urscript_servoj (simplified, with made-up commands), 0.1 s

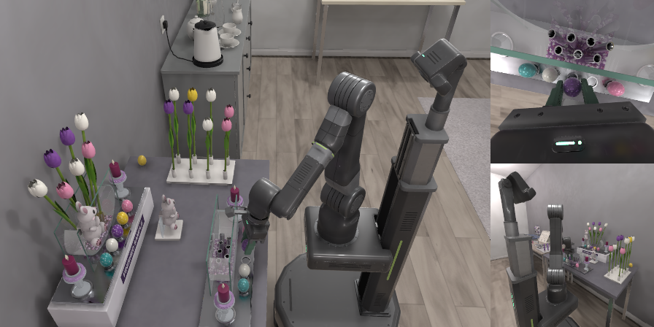R joints -47 15 111 -11 42 38, 386 214 92, 25 7 -97, 28 -96 0, 35. Torso joints 301. Base. Camera 329 1035 1123, 5 -77 -64, -100 -6 -1
servoj([-0.8194, 0.2539, 1.9442, -0.1962, 0.7288, 0.6661])
rq_move(175)
set_torso([0.301])
set_base([0.000, 0.000, 0.0000])

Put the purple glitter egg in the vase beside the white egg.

servoj([-0.8242, 0.3069, 1.9810, -0.2400, 0.6412, 0.7331])
rq_move(184)
